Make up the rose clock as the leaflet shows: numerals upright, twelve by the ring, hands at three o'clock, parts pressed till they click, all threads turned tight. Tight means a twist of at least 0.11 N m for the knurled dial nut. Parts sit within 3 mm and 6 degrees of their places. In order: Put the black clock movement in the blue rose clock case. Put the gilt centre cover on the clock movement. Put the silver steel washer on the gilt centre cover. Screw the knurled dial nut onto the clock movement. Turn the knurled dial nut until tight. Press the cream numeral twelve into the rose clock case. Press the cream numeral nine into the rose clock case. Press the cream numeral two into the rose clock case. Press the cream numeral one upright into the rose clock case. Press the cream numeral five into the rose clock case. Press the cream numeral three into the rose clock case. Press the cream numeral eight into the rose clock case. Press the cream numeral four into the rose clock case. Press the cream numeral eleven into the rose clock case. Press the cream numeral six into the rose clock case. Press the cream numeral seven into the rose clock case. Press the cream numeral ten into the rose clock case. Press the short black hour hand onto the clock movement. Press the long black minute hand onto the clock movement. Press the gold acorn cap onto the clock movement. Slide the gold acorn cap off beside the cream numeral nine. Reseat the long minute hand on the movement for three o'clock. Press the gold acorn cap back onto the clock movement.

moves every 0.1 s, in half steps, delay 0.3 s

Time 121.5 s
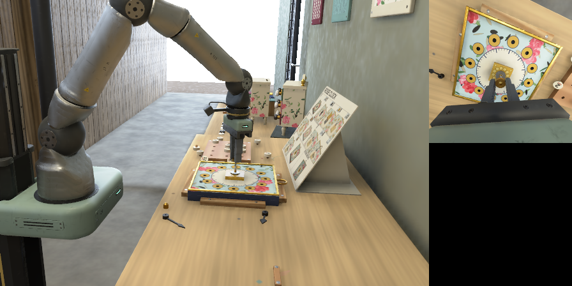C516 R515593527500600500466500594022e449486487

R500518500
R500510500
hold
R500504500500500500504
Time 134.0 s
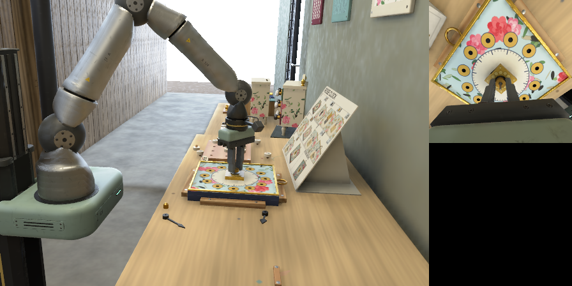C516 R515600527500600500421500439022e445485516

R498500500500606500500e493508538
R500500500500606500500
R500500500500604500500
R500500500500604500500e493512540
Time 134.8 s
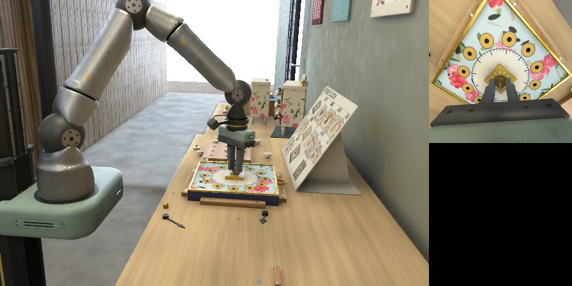C516 R515600527500600501442500581022e442488530

R500500500498520500500
hold
R500500500500492502500e499504506
R500500500500456500500e500504504
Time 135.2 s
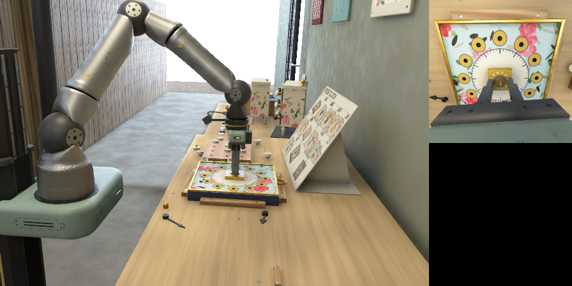C516 R515600527501600500503500600030e440492539

R500500500500416500500
R498500500500398500500
R500500498500394500500
R500500500500394500500
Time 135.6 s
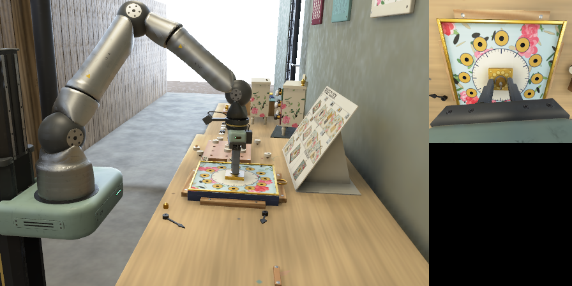C516 R515600527500600500491500600030e440493540

R500500500500396500500
R500500500500396500500
R500500502500394502500
R500500500500394502500
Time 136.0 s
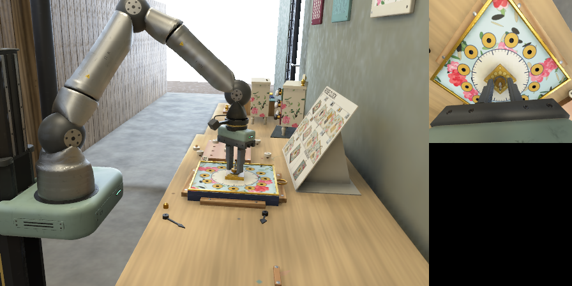C516 R515600527500600500423500564030e441489532

R500500500500396500500
R500500500502396500500
R500500500500394500500
R502500500500396500500
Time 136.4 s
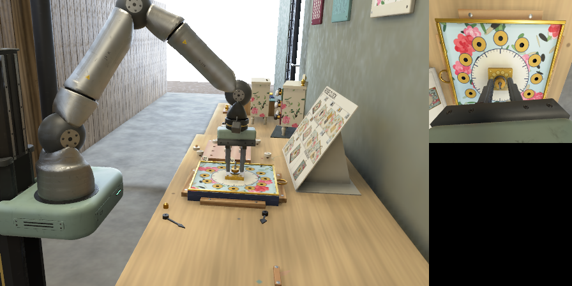C516 R515600527500600500401500489030e443487525

R500500500500396500500
R500500498500396500500
R500500500500396500500
R500500500500394502500
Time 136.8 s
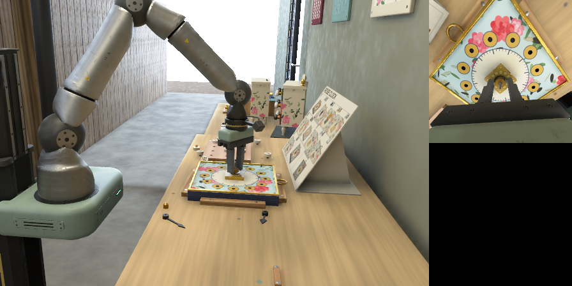C516 R515600527500600500439500421030e444486518

R500500500500394502500
R500500500500396500500
R500500500500396500500
R500500500500396500500
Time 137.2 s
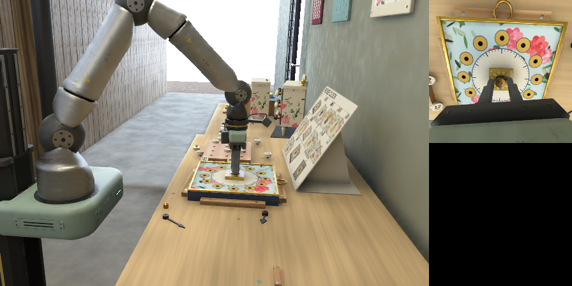C516 R515600527500600500514500401030e446485512

R500500500500394500500
R500500500500394500500
R500500500500396500500
R500500500500396500500
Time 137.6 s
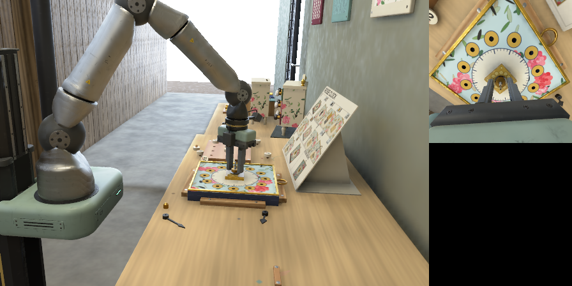C516 R515600527500600500581500441030e447485507

R500500500500396500500e506502480
R500500500500396502500
R500500502500394502500
R500500500502394500500
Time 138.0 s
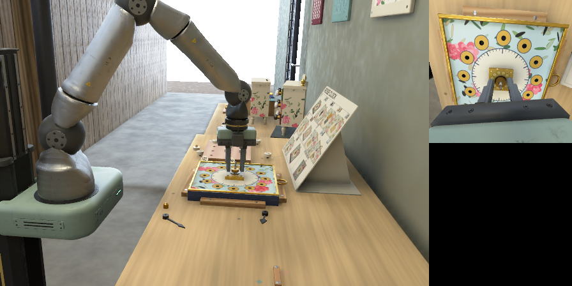C516 R515600527500600500599500517030e449485501

R500500500502396500500
R500500500500396500500
R500500500500396500500
R498500500500396500500
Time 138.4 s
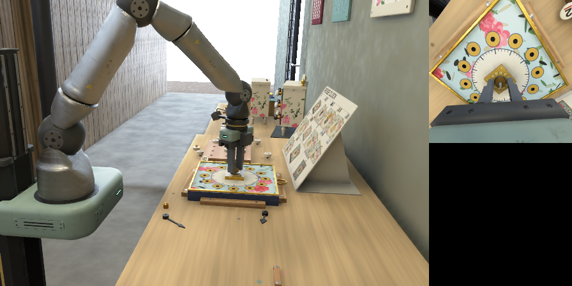C516 R515600527500600500556500583030e450486496

R500500500500402500500e513510463
R500500500500440500500
R500500498502480500500
hold
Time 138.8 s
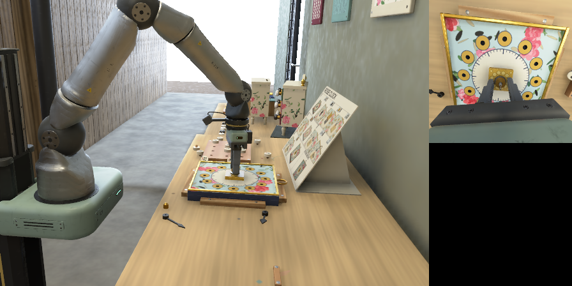C516 R515600527500600500480500598030e452488490

R500500500500500500495
hold
R500500500500500500495
hold
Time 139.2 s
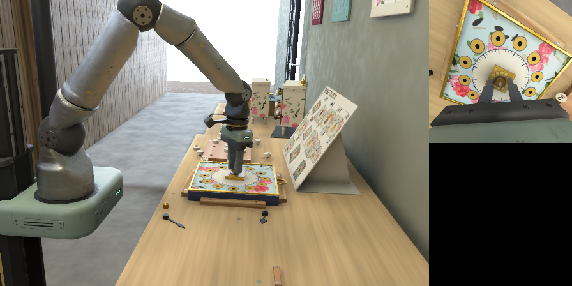C516 R515600527500600500455500589030e454489486

R500500500500502500495
hold
R500500500500500500500
hold
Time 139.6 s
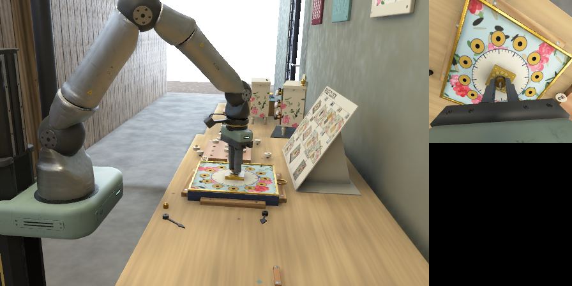C516 R515600527500600500454500589021e454489486

hold
R500500500500544500500e502504494
R500502500500588500500
R500502500500604500500
R500502500500606500500
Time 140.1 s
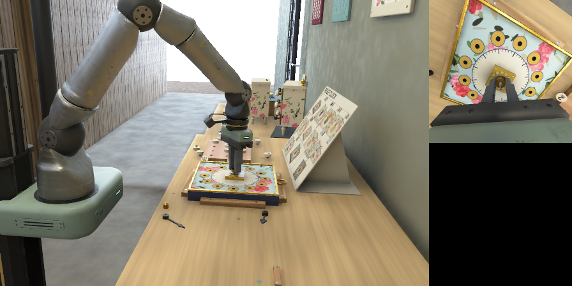C516 R515600527500600500459500591021e454489486

R500502500500606500500
R500502500500604500500
R500502498500604500500
R500502498500606500500
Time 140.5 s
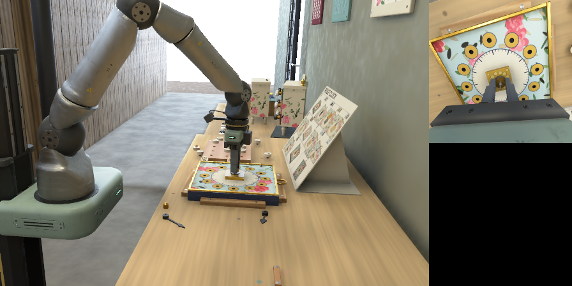C516 R515600527500600500536500593021e452487490

R500502498500606500500
R500502498500604502500
R500502498500604502500
R498502498498606500500
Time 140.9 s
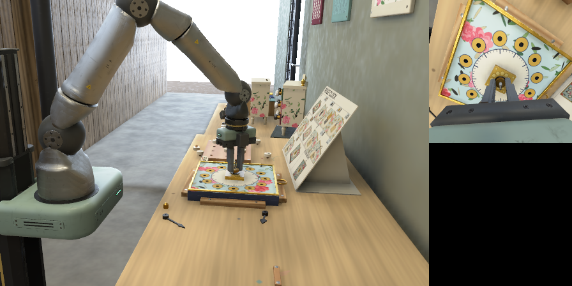C516 R515600527500600500592499540021e450486496

R498502498498606500500
R498502498500604502500
R498502498500604502500
R498500498500606502500
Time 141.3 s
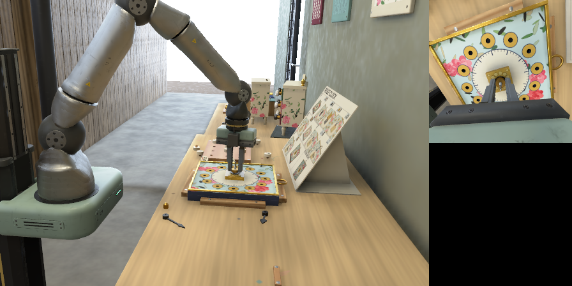C516 R515600527501600500592500462021e449485502

R498500498500606502500
R498500498500604502500
R498500500500604500500
R498500500500606500500
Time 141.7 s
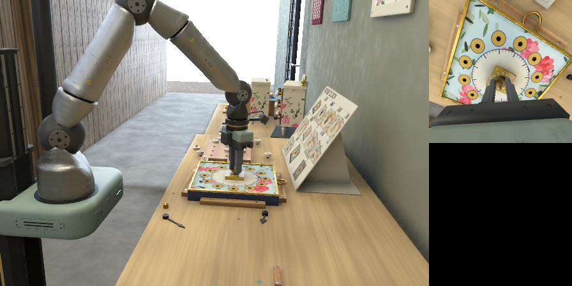C516 R515600527500600500537500407021e447485507

R498500500500604502500
R498500500500604502500
R498500500500606500500
R498500500500606500500
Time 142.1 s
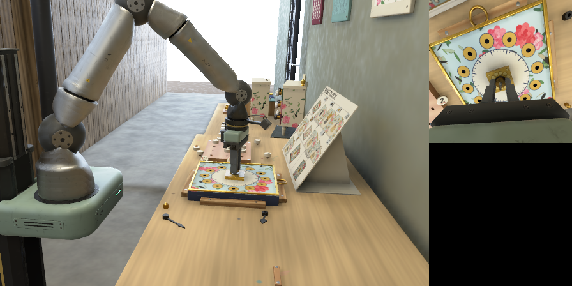C516 R515600527500600500459500409021e446485512

R498500500500604500500
R498500500500604500500
R498500500500606500500
R498500500500604500500
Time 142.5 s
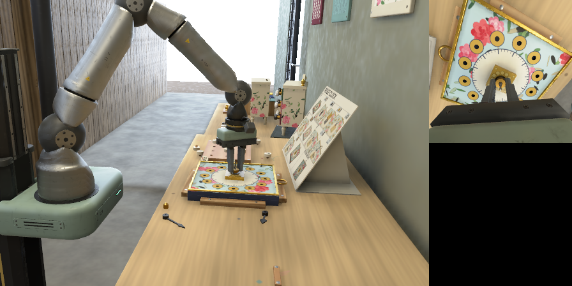C516 R515600527500600500406500466021e445486517

R500500500500604500500
R500500500500606500500e493512542
R500500500500606500500
R500500500500604500500
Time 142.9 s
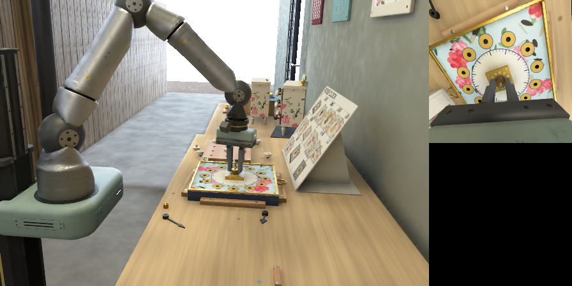C516 R515601527500600500410500543021e443487523

R500500500500604500500e492516544
R500500500500598500510e491524557
R500500500500560500500
R500500500498520500500
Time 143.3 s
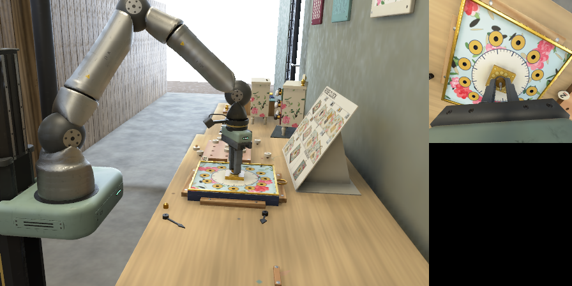C516 R515601527500600500468500595021e441489532

hold
R500502500500492500500e499506508
R500502500500454500500e499504506
R500500500500416500500
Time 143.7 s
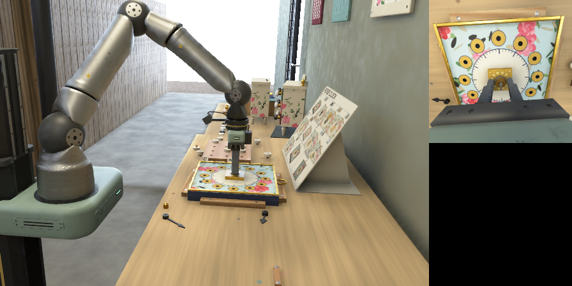C516 R515600527500600500505500600031e440492539

R500500500500398500500
R500500498500396500500
R500500500500394502500
R500500500500394500500
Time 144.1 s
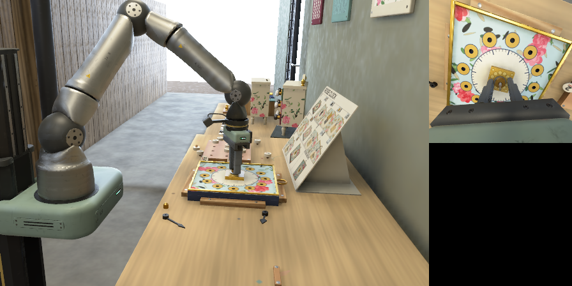C516 R515601527500600500463500593031e440492539

R500500500500396500500
R498498500500396500500
R502500500500396500500
R500500500500394500500
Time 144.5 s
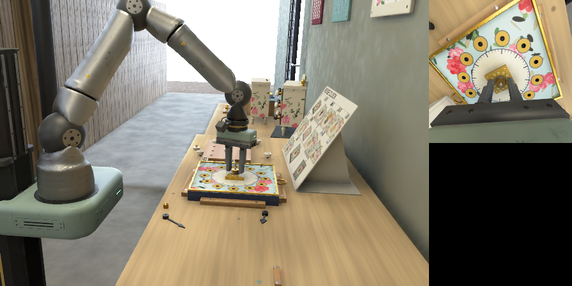C516 R515601527500600500407500538031e442489530

R500500500500394502500
R500500500500396502500
R500500500500396500500
R500500500502394500500
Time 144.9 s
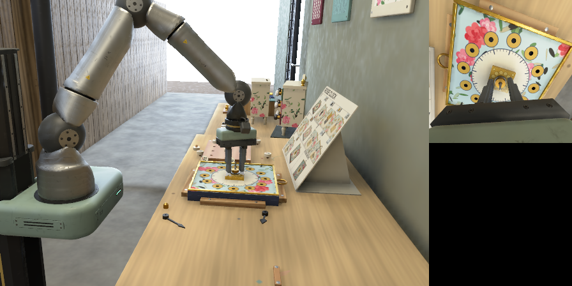C516 R515601527500600500408500460031e443486523

R500500500500394500500
R500500500500396500500
R498500500500396500500
R500500500500394500500
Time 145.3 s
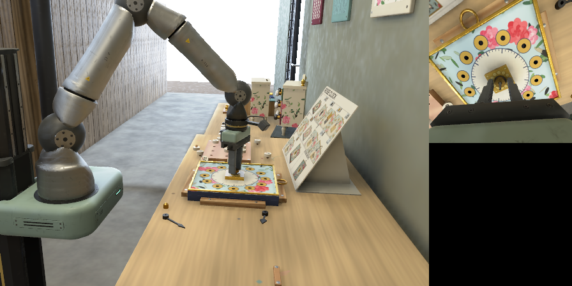C516 R515601527500600500465500406031e445485517

R500500500500394502500
R500500500500396502500
R500500500500396500500
R500500500500396500500
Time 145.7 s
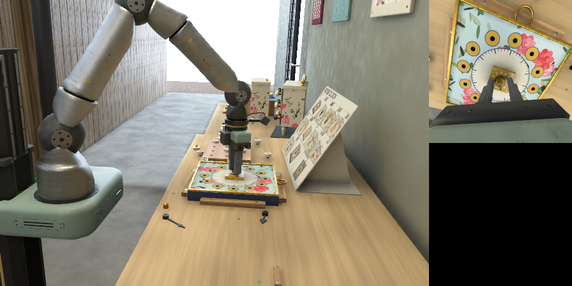C516 R515601527500600500543500410031e446485511

R500500500500396500500
R500500500500396500500
R500500500500394500500
R500500500500394500500e506502480
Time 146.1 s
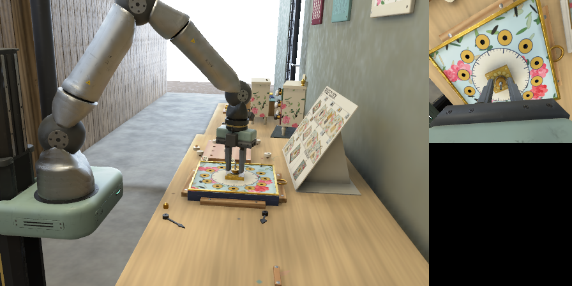C516 R515601527500600500594500467031e448485506

R500500500502396500500
R500500502500396500500
R500502500500396500500
R500500500500394500500
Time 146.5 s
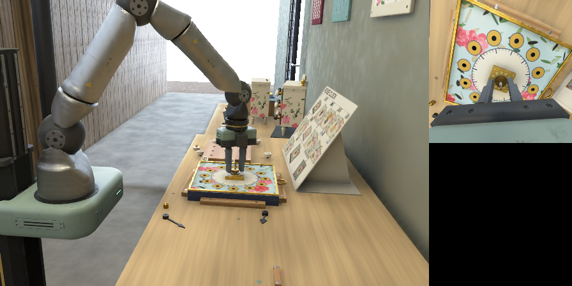C516 R515601527500600500589500545031e449485500

R500500498500394500500
R500500500500396500500
R500500500500396502500
R500500500500402502500e513512461
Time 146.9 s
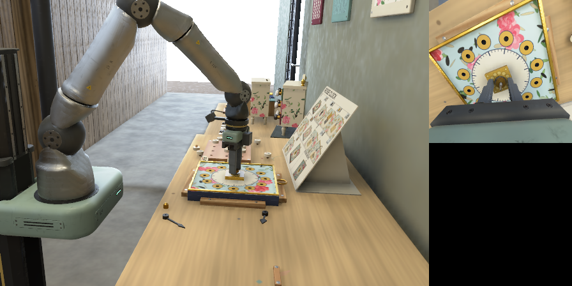C516 R515601527500600500530500596031e451486494

R500500500502440500500
R500500500502480500500
hold
R500500500500500500495
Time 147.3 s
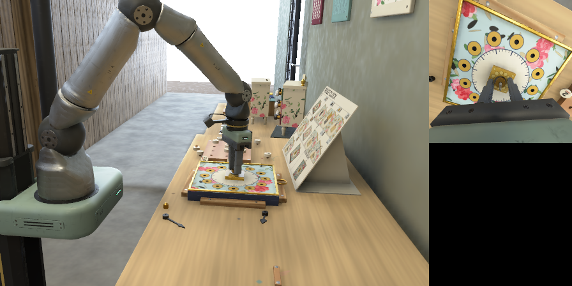C516 R515601527500600500458500591031e454489487

R500500500
R500500500500500500495
hold
R500500500500502500495
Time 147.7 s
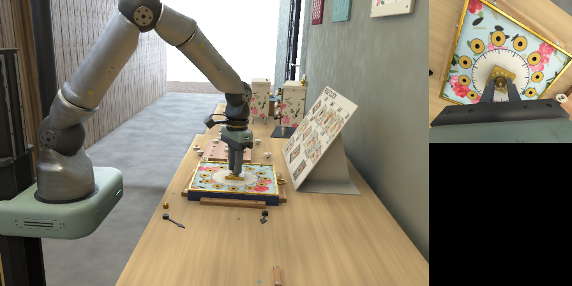C516 R515601527500600500454500589026e454489486

hold
R500500500500500500495
hold
hold
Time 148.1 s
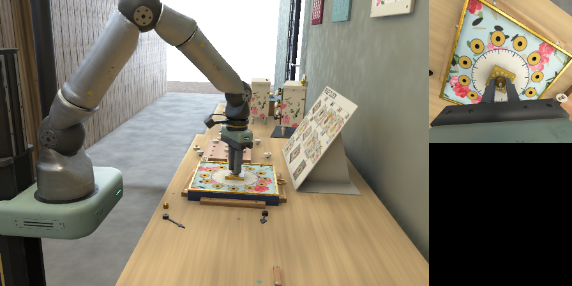C516 R515601527500600500455500589022e454489486

R500500500500546500500e502502494
R500500500500590500500
R500500500500606500500
R500500500498608500500
R500500500498608500500
R500500498500608500500
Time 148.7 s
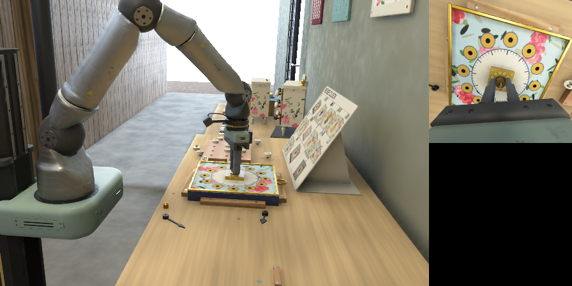C516 R515601527500600500487500599022e454489486

R500500498500608500500
R500500498498608500500
R500500498498608500500
R500500498500608500500
